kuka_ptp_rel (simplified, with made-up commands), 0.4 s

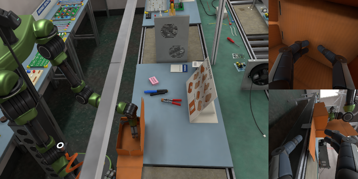R joints 40 1 68 40 -89 -120, 415 -245 16, 32 94 -10, 3 10 99, 60, tips 0 -40 145, 12 38 147, -12 38 146. L joints -20 14 79 -16 -101 -60, 523 43 27, 8 -36 -93, -18 91 -37, 23, tips 0 20 146, 12 -20 147, -12 -20 147. Torso joints 713. Base. Camera 751 -872 1342, -15 71 -69, 99 10 -11

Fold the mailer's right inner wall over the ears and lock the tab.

R: PTP_REL {A1 -3.07, A2 -1.11, A3 8.76, A4 -1.22, A5 -3.36, A6 6.63}
R: GRIP(60.5)
L: PTP_REL {A1 0.02, A2 -0.06, A3 0.09, A4 0.01, A5 -0.01, A6 -0.03}
L: GRIP(43.9)
L: SET_thumb({thumb_x 0.0, thumb_y 1.1, thumb_z -1.0})
